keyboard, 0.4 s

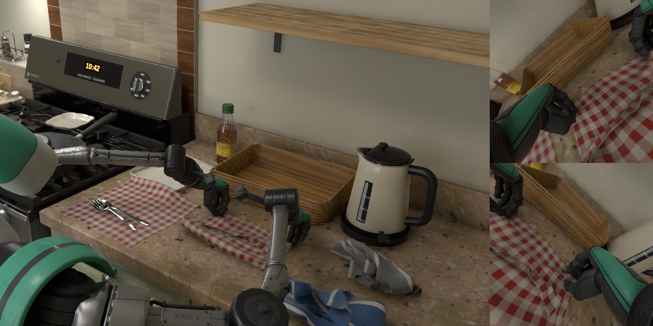R 124 709 1086, -1 99 11, 39 -10 92, 13, tips 16 36 122, 21 62 124, 4 65 125, -12 62 122, -27 64 109. L -43 711 1212, 10 99 3, -68 9 -72, 0, tips 16 -47 119, 20 -56 123, 4 -59 123, -13 -59 122, -27 -61 109. Base. Camera 1638, 2 42 91, 100 -4 0

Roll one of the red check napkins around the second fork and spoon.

R> s1 i1 x4 thumb 1 3 0 index 0 -4 0 middle 0 -5 0 ring 0 -4 0 little 0 -4 0 L> a1 f1 i1 l1 thumb -3 17 8 index 1 -9 5 middle 0 0 3 ring 0 -1 0 little -1 -2 0
